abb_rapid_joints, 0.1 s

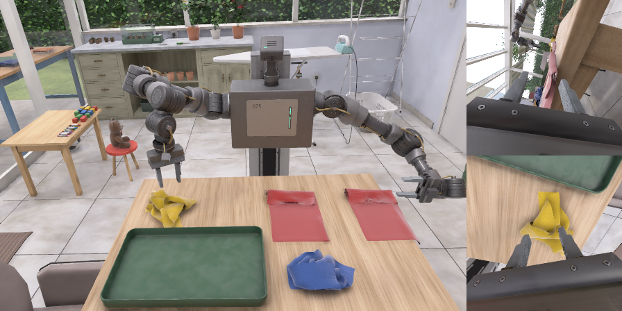R joints 130 39 -122 94 -84 29 108, 530 -360 154, 0 0 -100, 50 -86 0, 51. L joints 3 64 -25 68 65 106 -142, 375 489 23, 11 -99 11, 1 -11 -99, 57. Torso joints 525. Base. Camera 1459 -66 756, -88 -7 -48, -6 100 -4
T_ROB_R: MoveAbsJ [130.1,39.4,-121.9,94.4,-83.6,29.3,107.9], vmax, fine, tool0;
T_ROB_R: g_MoveTo 50.6;
T_ROB_L: MoveAbsJ [3.0,64.4,-25.3,68.3,65.0,106.4,-141.7], vmax, fine, tool0;
T_ROB_L: g_MoveTo 57.0;
Set_torso [524.9];
Set_base [0.0,0.0,0.0];

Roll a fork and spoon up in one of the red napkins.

T_ROB_R: MoveAbsJ [132.8,38.0,-123.7,92.8,-84.1,32.0,106.4], vmax, fine, tool0;
T_ROB_L: MoveAbsJ [2.6,65.0,-25.2,69.2,65.8,105.8,-140.8], vmax, fine, tool0;
Set_torso [505.7];
